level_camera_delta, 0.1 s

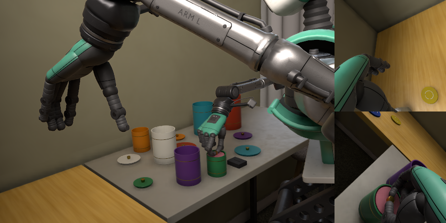R 124 412 942, -5 100 -5, -65 -7 -75, 2, tips 18 34 106, 18 57 109, 7 45 63, -10 43 56, -22 41 51. L -131 131 467, 1 100 0, 89 -1 -46, 96, tips 15 12 123, 21 -106 124, 4 -106 125, -13 -107 122, -28 -104 102. Base. Camera 477, -2 26 97, 100 8 0

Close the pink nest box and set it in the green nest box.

R500490500500500500502t500498500i500500500m500500500r500500500l501499501 L500500500 B500500500
